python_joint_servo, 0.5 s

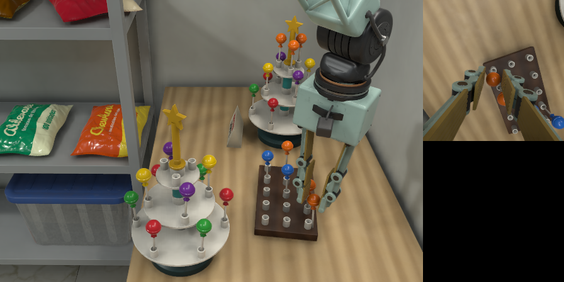R joints 45 62 74 2 46 -12, 710 -657 117, 0 4 -100, 56 83 3, 32. Torso joints 221. Base. Camera 63 -458 704, 82 1 -58, 1 -100 0
arm.servo_j([0.779, 1.076, 1.286, 0.039, 0.810, -0.208])
arm.gripper.move(0.032)
torso.move(0.221)
base.move(0.000, 0.000, 0.000)

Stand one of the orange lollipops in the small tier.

arm.servo_j([0.779, 1.078, 1.284, 0.039, 0.811, -0.209])
arm.gripper.move(0.024)
